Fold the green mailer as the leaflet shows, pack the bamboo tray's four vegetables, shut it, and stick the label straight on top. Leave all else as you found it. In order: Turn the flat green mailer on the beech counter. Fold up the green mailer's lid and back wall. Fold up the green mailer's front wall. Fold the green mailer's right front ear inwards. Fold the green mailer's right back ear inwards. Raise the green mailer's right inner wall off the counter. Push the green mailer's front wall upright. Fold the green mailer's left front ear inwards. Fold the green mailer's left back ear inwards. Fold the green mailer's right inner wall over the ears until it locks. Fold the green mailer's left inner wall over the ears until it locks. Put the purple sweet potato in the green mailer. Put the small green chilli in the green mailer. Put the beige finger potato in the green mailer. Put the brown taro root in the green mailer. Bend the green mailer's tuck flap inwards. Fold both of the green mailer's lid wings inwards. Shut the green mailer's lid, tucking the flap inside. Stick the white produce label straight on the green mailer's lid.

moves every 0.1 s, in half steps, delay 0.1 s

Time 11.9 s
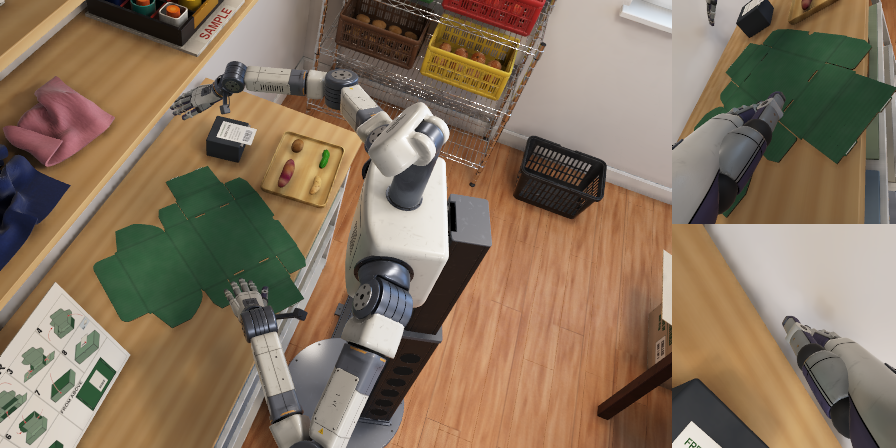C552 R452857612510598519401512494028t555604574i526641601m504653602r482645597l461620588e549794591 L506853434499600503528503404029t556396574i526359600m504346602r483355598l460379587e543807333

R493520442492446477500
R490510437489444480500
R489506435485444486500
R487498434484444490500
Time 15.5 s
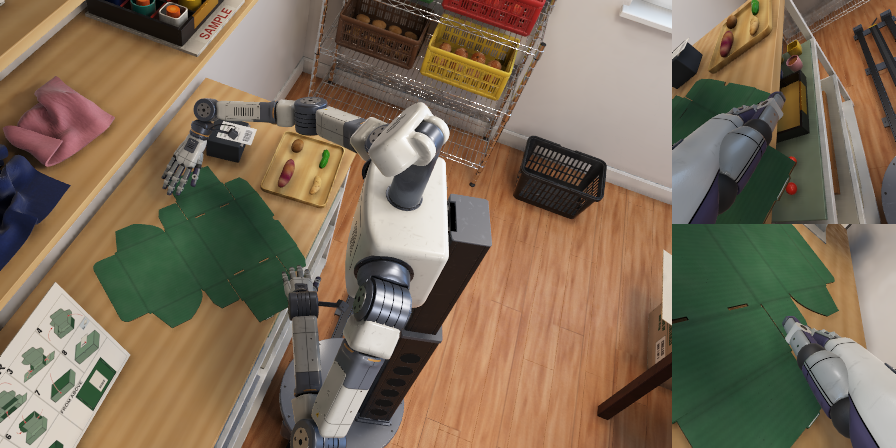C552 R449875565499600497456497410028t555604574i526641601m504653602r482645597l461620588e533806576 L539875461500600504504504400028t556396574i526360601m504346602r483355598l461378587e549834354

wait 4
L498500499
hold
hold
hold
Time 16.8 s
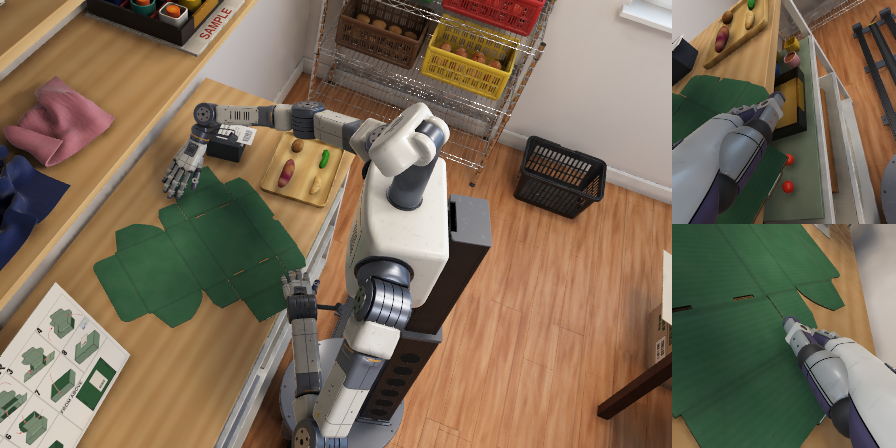C552 R449882565499600496456496410028t555604574i526641601m504653602r482645597l461620588e530810572 L539881461500600504504504400028t556396574i526360601m504346602r483355598l461378586e550835354

L500512500
hold
Ri501501497m501499501
Ll499499499
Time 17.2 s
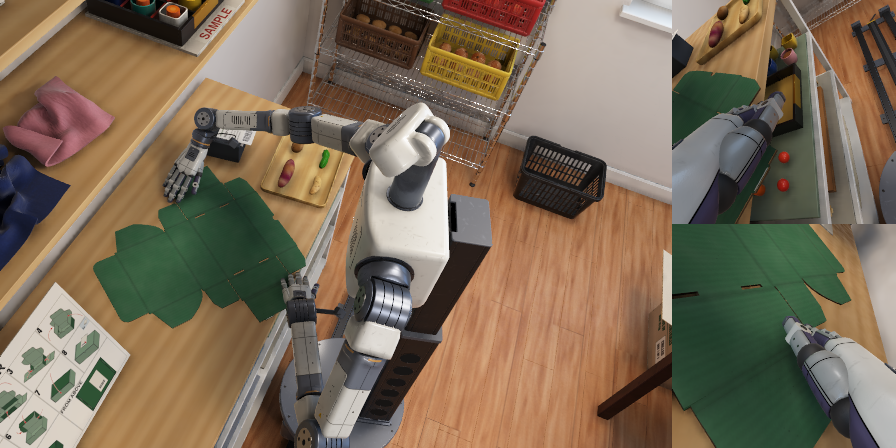C552 R449885565498600495456495410029t555604574i526642598m504654601r482645597l461620588e530810571 L539884461500600504504504400028t556396574i526360601m504346602r483355598l461378586e551835354

R504506499i501501497 L493500502l499498498
R511508497i501501497 L487502503
R521510491i501501496m501498502 L483502493l500498498
R529508485504498499500 L486502474
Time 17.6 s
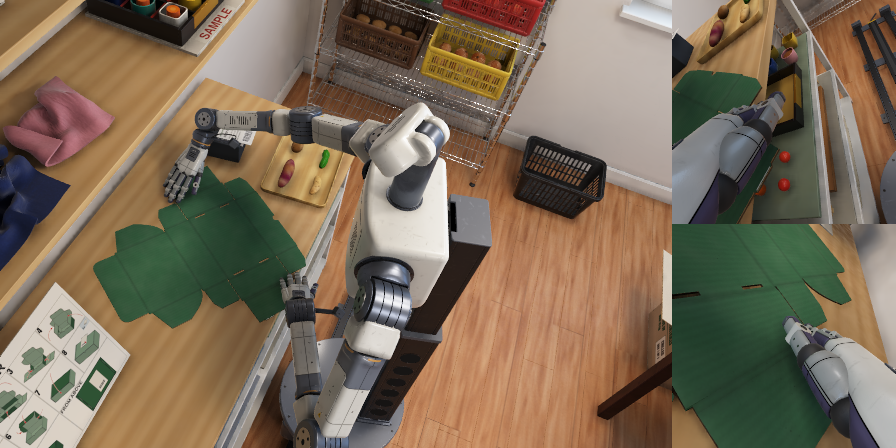C552 R450885565498600495455495411030t555604574i525643597m504655600r482645597l461620588e532811572 L537884461500600504504504400028t556396574i526360601m504346602r483355598l460377585e550835354

R535506478i502499499m501497504 L493500450l500499498
R538504473502496499500i502501497m502497504 L499500434500502500500l500500499
R541504470502494499500i502499500 L502500422m500501501l500501501
R544504468i500500501m503495506 L503502414
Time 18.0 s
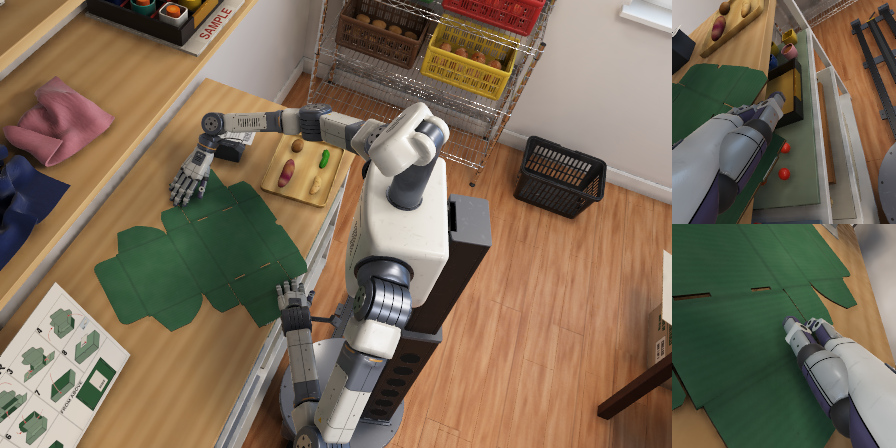C552 R456885561498600496456495410031t555604574i528644593m502656599r482645597l461621588e541812578 L536884451500600504503504400028t556396574i526359601m505346602r483355598l460376583e551826343

R548504469503494497500i499501501m504495506e540490529 L498502408498502499500
R554504469503494497500i499501501m504495507 L495502401
R559506466502492499500i499498503m504494507 L490500398500502500500
R565506466501492498500i500498503m504495506 L487502393500502500500
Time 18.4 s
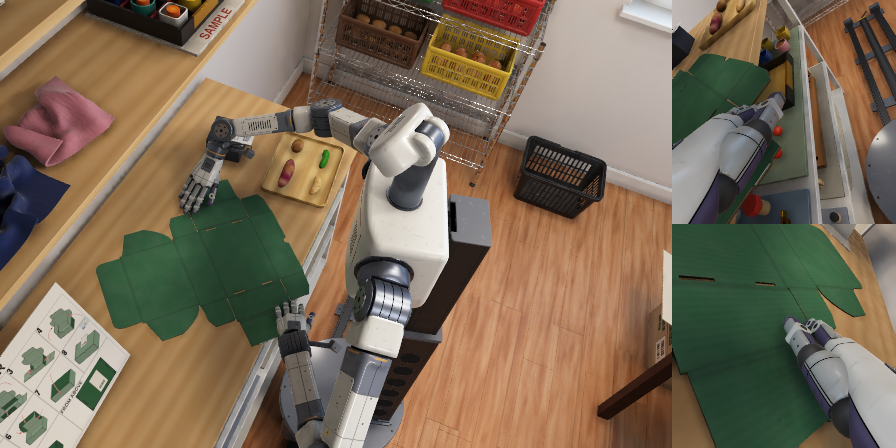C552 R464885555498600496459496409032t555604574i527645594m503656599r482645597l461621588e549810584 L536884433500600504502504400028t556396574i526359601m505347602r483355598l460377585e554809330

R569506467501492496500i500499502m505496505 L483502392
R573506468503492497500i500499502m505495505 L479502393498504499500m499500500
R573506466503492497500i499498502m505496505 L476500398
R575504466503492497500i499500500m505495505 L473500402
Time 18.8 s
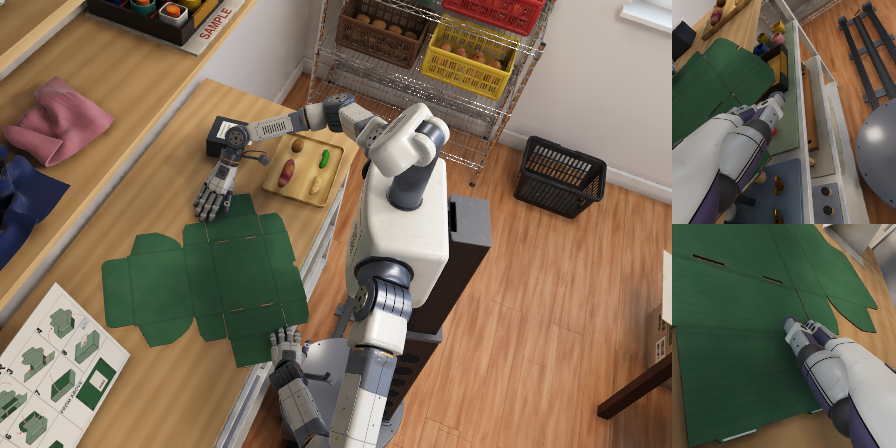C552 R477885549497600496462495408031t555604574i527645596m503655600r482645597l461621588e559808589 L533884412500600504499504400028t556396574i526359601m505347602r483355598l460377585e557791322

R575506468503490497500i499500500m506495506 L473502410501502498500
R572506470503490497500i499498502m506495505 L470502417500504500500
R568506471503492497500i500498502m505494506e529474516 L472502428m498500500
R563506473503492497500i500499501m505495505e525474515 L473500439
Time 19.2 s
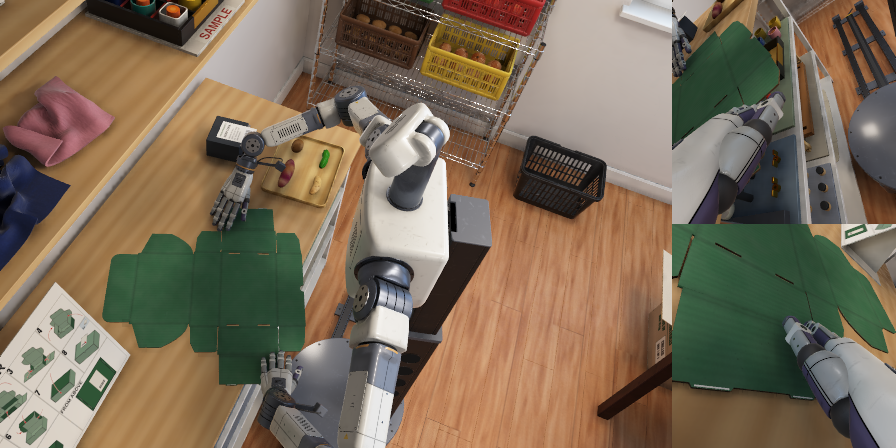C552 R490885543498600495466495406031t555604574i526644596m505655601r482645597l461621588e566803593 L528885395500600504498504400028t556396574i526359601m505347602r483355598l460377585e560782320

R549506480i500499501m504493507 L478500457500502500500
L489500478
hold
Ri501499501
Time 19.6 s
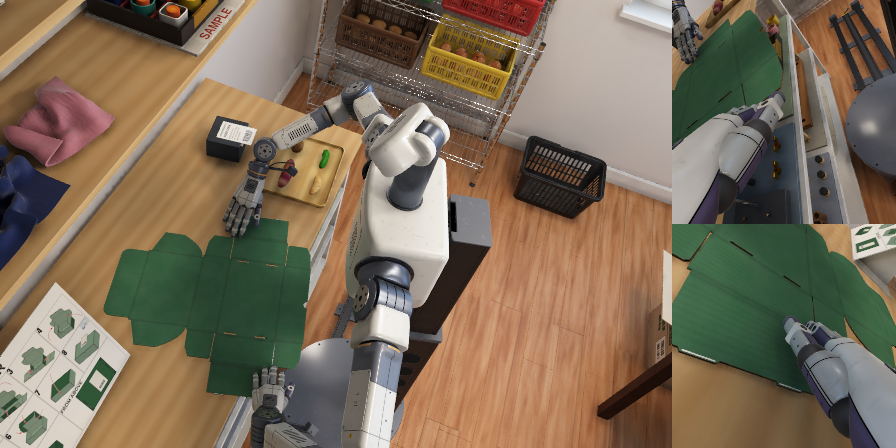C552 R496885540498600495468495406030t555604574i526644596m505653602r482645597l461621588e569801594 L525884387500600505496505400028t556396574i526359600m504347602r483355598l460377585e560780320

Lm500499500
R506502500 L499496502
R507482498i500499501 L499476502
R503460495502498499500 L494454507500498500500m501499498
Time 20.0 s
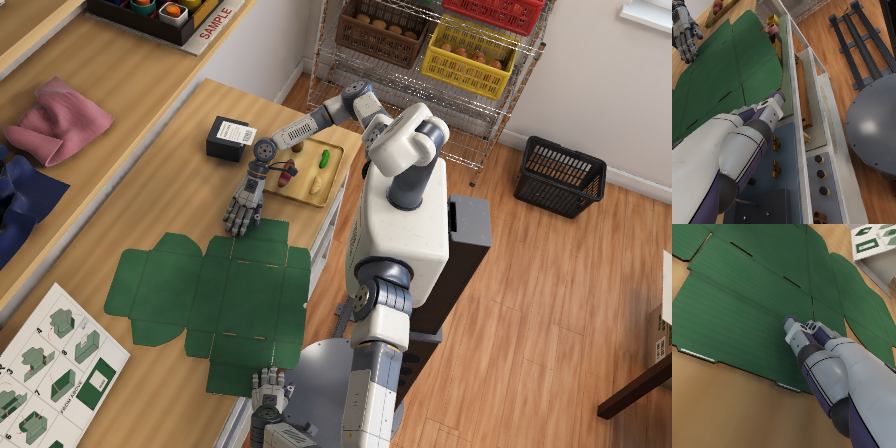C552 R497884540499600495468495405028t555604574i527643597m506652604r482645597l460621588e569800594 L525883387500600504497504400029t556396574i526359600m504346602r483355598l460377585e560779320

R490442485495504503500m502495505 L470458527502488501500m501500499
R477436471485512508500i500501499m498503498 L444480555504480501500m501500500
R466436458478518511500m496505495 L424500575508474502500
R459440452474520512500 L414506582510470503500
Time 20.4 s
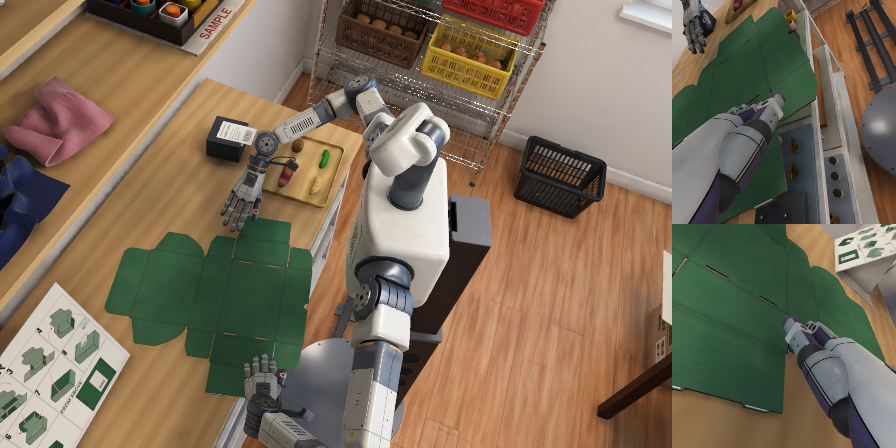C552 R493872535494599488462486408028t555604574i527643597m506651605r482645597l460621588e570797596 L516878396499600507507507400029t556396574i527359600m505346601r483355598l460377585e558782320

R458442449474520512500m498502497 L414508582510468503500
R460442450474520514500 L416506583510468503500
R460442450474520514500m500501499 L415506585509468505500
R463446453474518514500 L415506585509470505500e448566540
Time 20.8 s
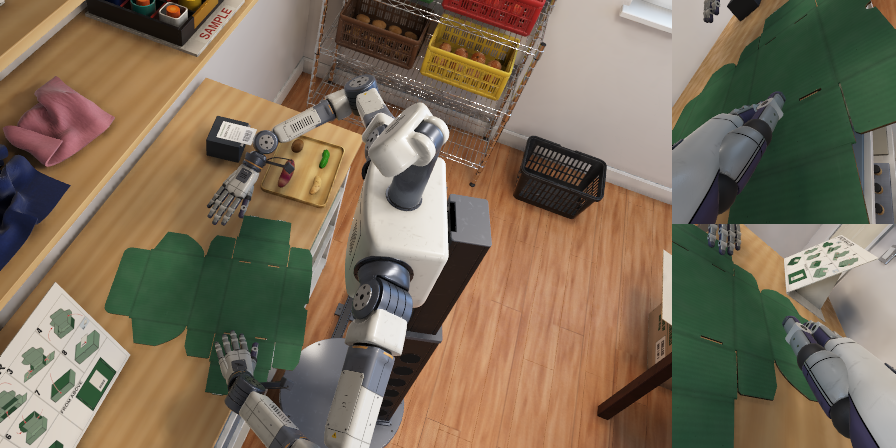C552 R485861525483595472453467418029t555604574i527643597m504653602r482645597l460621588e570798595 L499879412495599512528513405029t556396574i527359600m505346602r483355598l460377585e549796326

R475464469483512508500 L415506585509470505500
R489486487493506504500 L416506583510470503500
L417508583510468503500
L416508583509468505500
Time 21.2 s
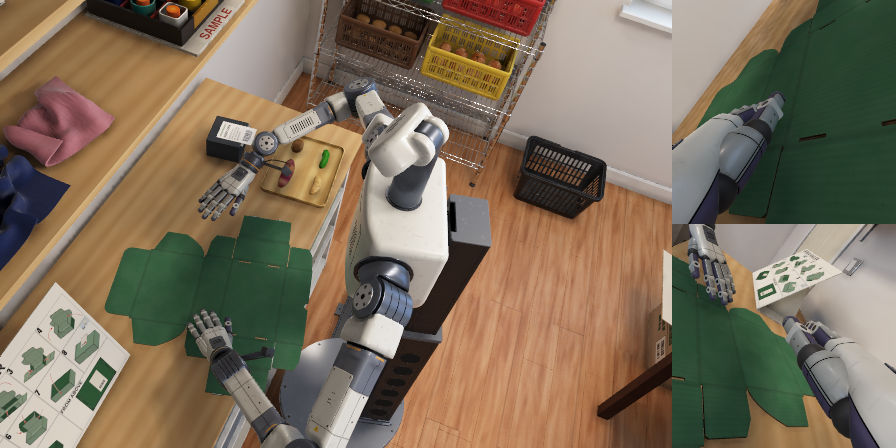C552 R481856520478591466449459424030t555604574i527643597m504653602r482645597l460621588e570799595 L481880429490598517546519413029t556396574i527359600m505346602r483355598l460377585e540810336

L418508581507468504500
L419510580507470504500
L435522565505474503500
L455536546505482503500
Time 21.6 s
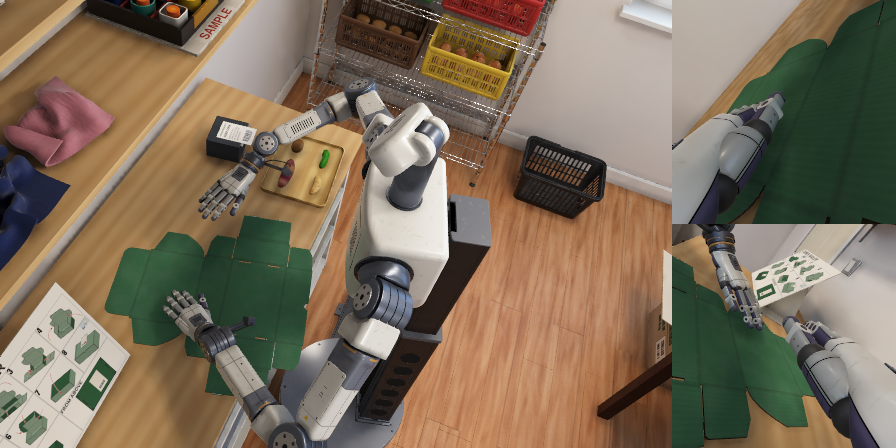C552 R481856520478591466449459424030t555604574i527643597m504653602r482645597l460621588e570799595 L466882444485597519562525425029t556396574i527359600m505346602r483355598l460377585e536826351

L478548521
L493552504
L502552494
L502548494i500498497m500499499
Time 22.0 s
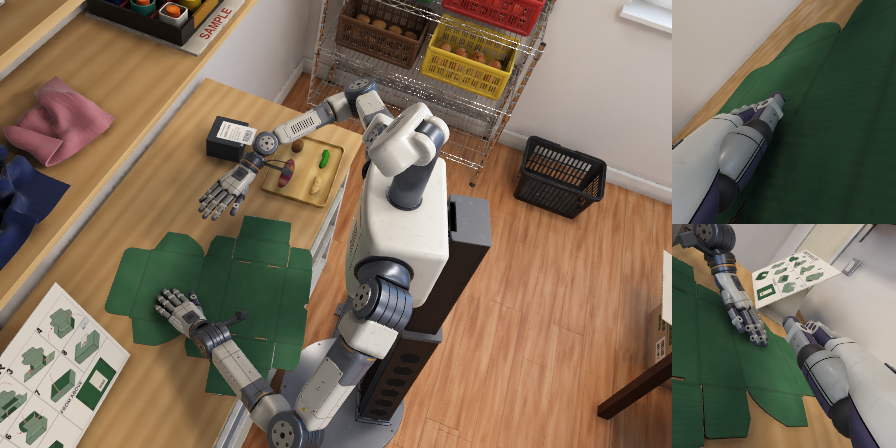C552 R481856520477591466450459424030t555604574i527643597m504653602r482645597l460621588e570799595 L462890447482596521564528428031t556396574i527356597m505345600r483354597l460377585e536831357

L503542495497498497500i500500499m499500500r499500500
Li500504504m499502503r500503503
Li500504505
Li500505505m499504505r500505506l500501501
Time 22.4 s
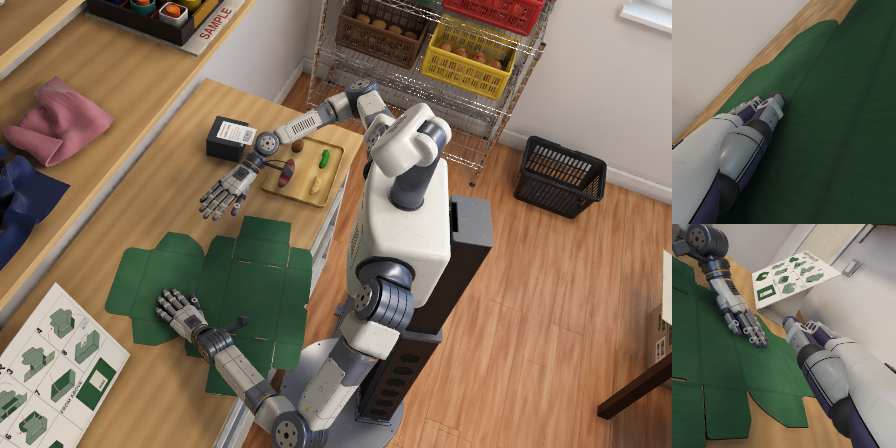C552 R482856520477591466450459424030t555604574i527643597m504653602r482645597l460621588e570799595 L462893447479595524563532429033t556396574i527354593m505342596r483352593l460377584e538832358

L502524494i500505505m499505505r499504505
Li500506505m499505506
Li500506506m499506507r499506506
R492502500 Li500506504r500506507
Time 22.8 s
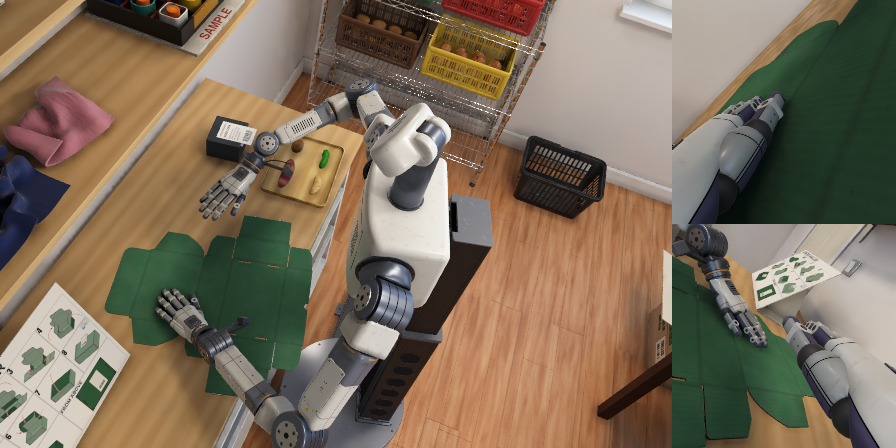C552 R482856520477591466450459424030t555604574i527643597m504653602r482645597l460621588e570799595 L462893447478595524563532429033t556396574i527354593m505342596r482352593l460377585e538833358

R492502500 Li500506505m499508508
Li500506506m499508508r499507509
Li500506507r499507508
Lm499509510r499508509
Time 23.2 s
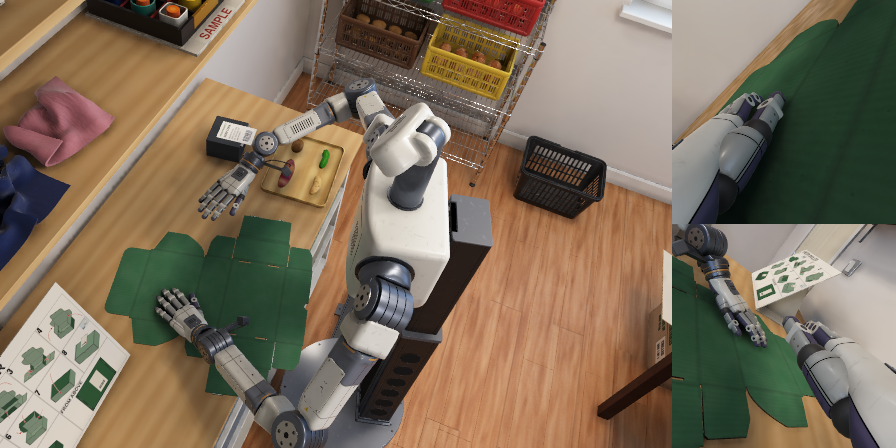C552 R481856520477591466450459424030t555604574i527643597m504653602r482645597l460621588e570800595 L462893447478595523563532429032t556396574i527355593m505343597r482353594l460377585e538833358

Li500506508m499509511l501501501
Rt502499500i499499501 Lm499510511r499509510
Rt516486509i498493509m500495505r501499502 Li500507508m499510511
Rt523458526i496481518m500483514r502491509l501500500 Li500507508m499509510r500509510l500499500
Rt506429542i496472522m500466520r504479517l504494506 Li500507508m499509511r500509510
Rt466411542i496472518m499465517r504476518l508489510 Lr500510510
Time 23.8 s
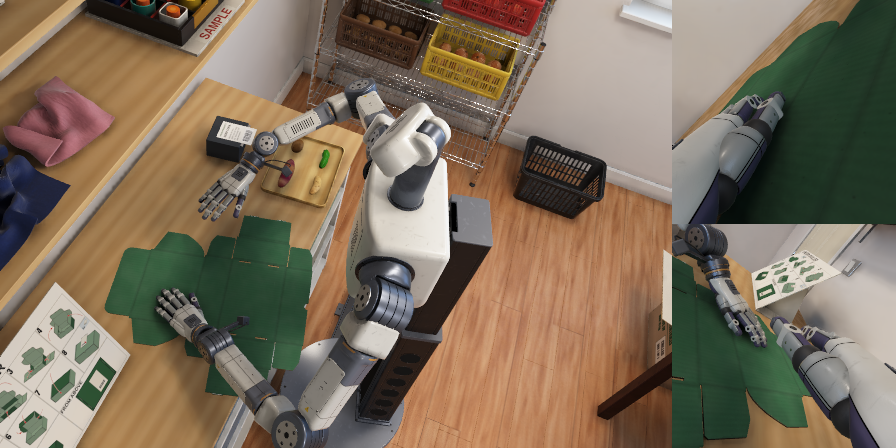C552 R481856520477591466450459424042t575580590i524631610m504642612r483640603l461620589e570800595 L462892447478595524563532429031t556396574i527355595m505344598r482354596l461377585e538833358

Rt445423525i498481510m499475510r503478513l509489510 Li500507508m499511512l499500499
Rt454452508m500484504r502483508l506493506 Li500506507m499513513l499499498
Rt475476498m500492501r501487505l504495503 Li500507508m499513513l500500499
L506530491489500487500m499513513
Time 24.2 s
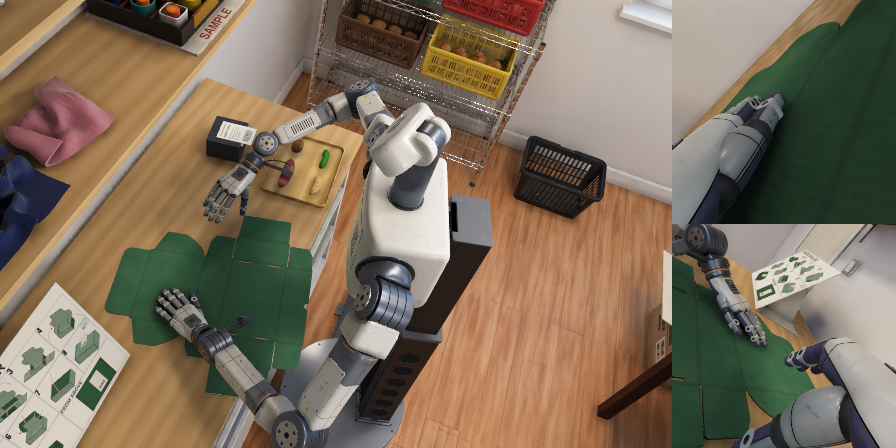C552 R481856520477591466450459424096t524494625i521606624m504609626r487612620l471607600e570800595 L462892447477594524563533429030t556396574i527356596m505345600r482355597l460376584e538833358

R488506499498498499500t493509500i500491501m500489500r500487501l501492505 Ll500501501
R467514493495494503500t495511501i500485501m500488500r500487500l501490505e477530484 Lm499513513
R445522489493490504500t496514501i500486501m500488500r500489500l500490505e462552471
R431528486490488506500t499511500i500488500m500489500r500489500l501490503e451564460 Lm499513513
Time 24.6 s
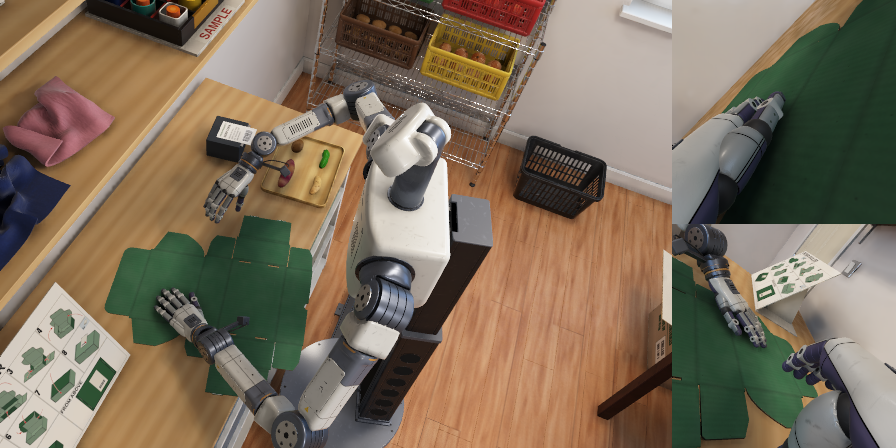C552 R478858519477590464452457424081t516499625i521594625m504597625r488597622l472595607e566805592 L462892447478594524562533429030t556396574i527357597m504346601r482356598l460377585e538832358

R429528487488486505500t499510500i500488500m500488500r500489500l500489502
R431528488488484505500t500510500i500489500m500488500r500489500l500487500 Lm499514514
R434526491491482504500t500510500i500489500m500488500r500489500l500488500
R438526492493482504500t500509500m500488500r500488500l500496500
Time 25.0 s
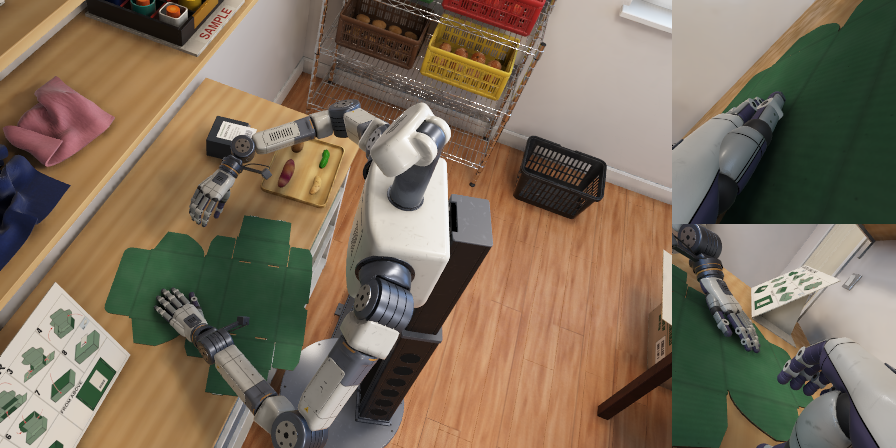C552 R465863516478586454461450423055t515511625i521580626m504582626r488584622l473580609e555817582 L462892447477594524562533429030t556396574i527357597m504346601r482356598l460377585e538832358

R440524492493482504500t500509500i500494500m500495500r500490500l500496500
R442522493493482504500t500502500i500496500m500495500
R441522495493480502500t500504500m500497500 Lr500507508
R441522495493480502500t500504499i500497499
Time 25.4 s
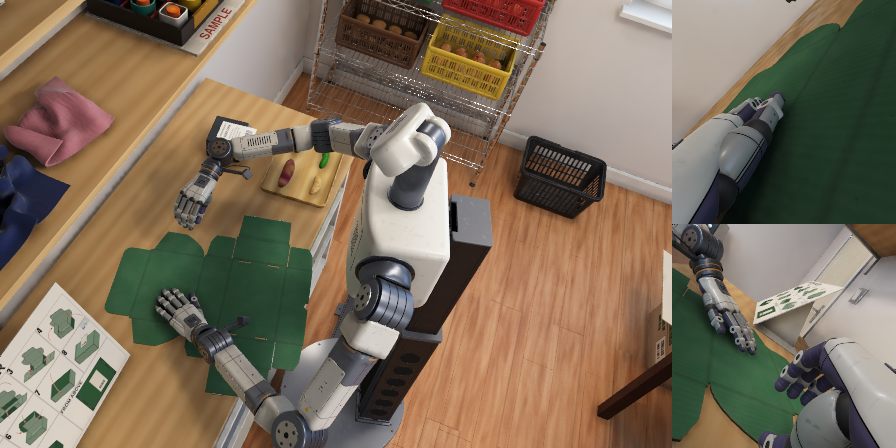C552 R454867515482583447473444421039t515519625i521572626m504574626r488573622l472574609e541822570 L462892447477594524562533429030t556396574i527357597m504346601r482356598l460377585e538832358

R450520495493482502500t500503500i500499500 Li500506507
R470512496496490501500t500501500 Lr501507507
hold
Li500505506
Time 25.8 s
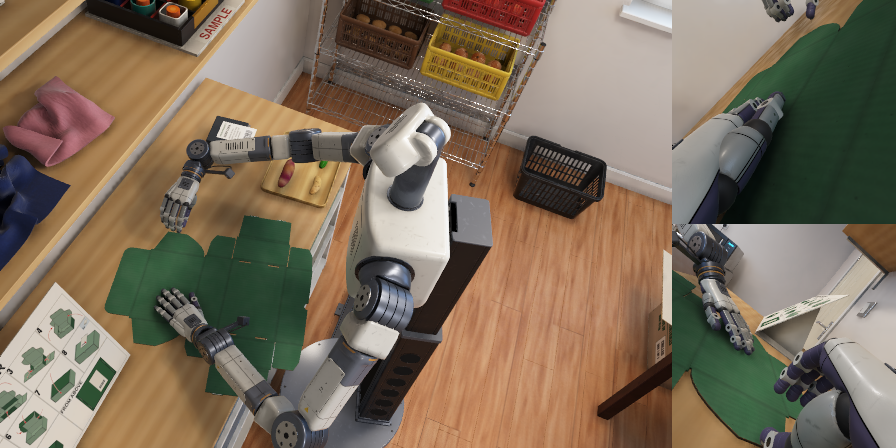C552 R447869513487580442482441422034t515522625i521571626m504571626r488572622l472574609e531822561 L462892447477594525562533429030t556396574i527356597m504346601r482355598l460377585e538832358

hold
Li500506506
Li500506507m500514514
Li500506506
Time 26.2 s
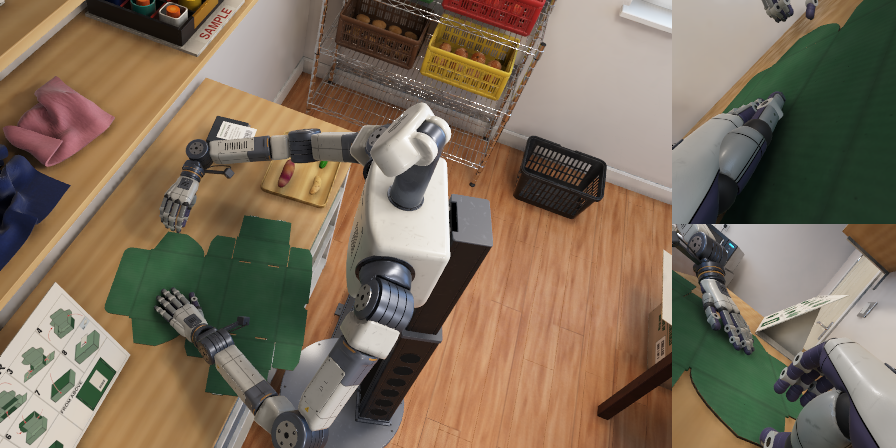C552 R447869513487581442482441421034t515522625i521571626m504571626r488572622l472574609e531822561 L462892447477594524562533429030t556396574i527356597m504346601r482355598l460377585e538832358

R496506501 Lm500514513
Li500505505m500515514r501507506
R496504499
Li500506505
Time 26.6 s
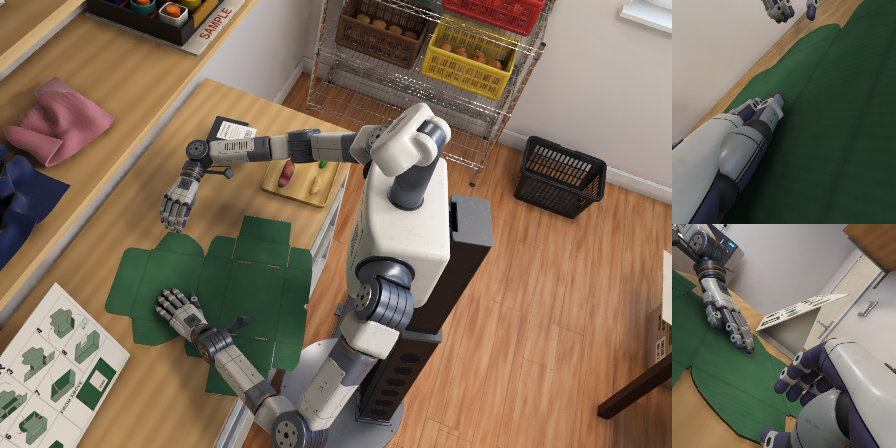C552 R447870514487581442482441421034t515522625i521571626m504571626r488572622l472574609e531822561 L462892447477594524562533429030t556396574i527357597m504346601r482356598l460377585e538832358

hold
hold
R500510500 L507532489i500507507m499515514
R502518499 Lm499516514r500506507
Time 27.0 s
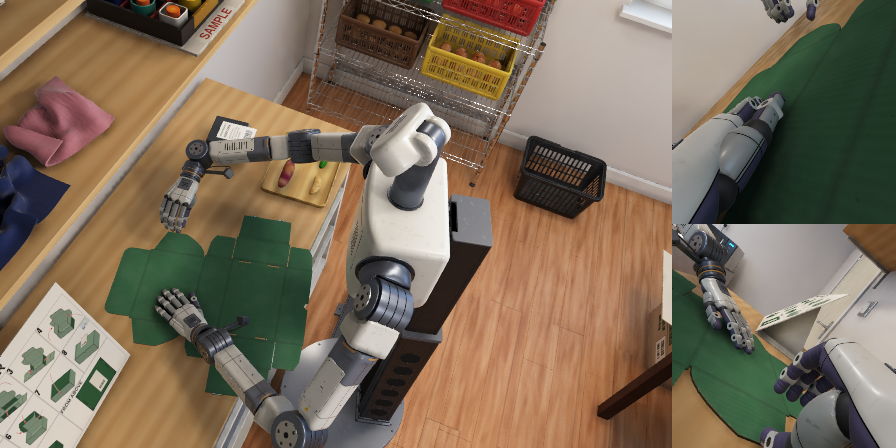C552 R447869513486581442482441421034t515522625i521571626m504571626r488572622l472574609e531822561 L462892447477594524562533429030t556396574i527357597m505346601r483356598l460377585e538832358

R505524495501502498500
R503524495
R501518496
R498510499500502500500e501498504 Li500507507
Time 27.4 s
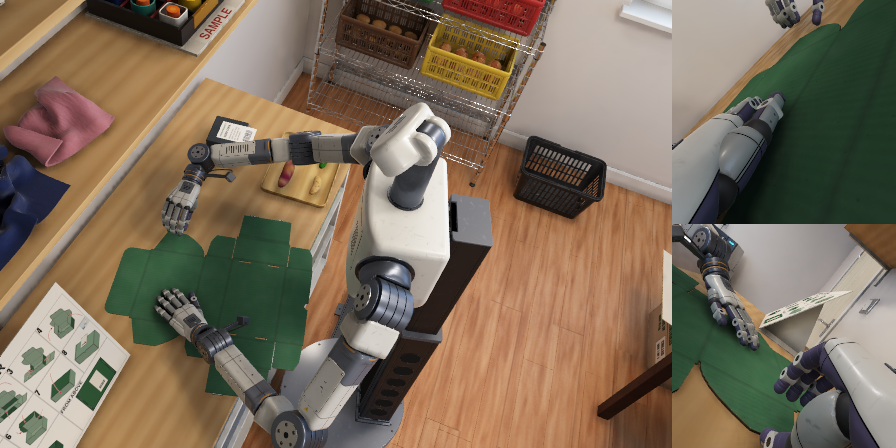C552 R449873513486581443481441422034t515522625i521571626m504571626r488572622l472574609e532824560 L462892447477594524562533429029t556396574i527357597m504347601r482356598l460377585e538832358

Lm499516514
Rt500499500 Lr500506506
Rt500498500 Li500507508m499516515
R497504495t500497500 Lr500505506
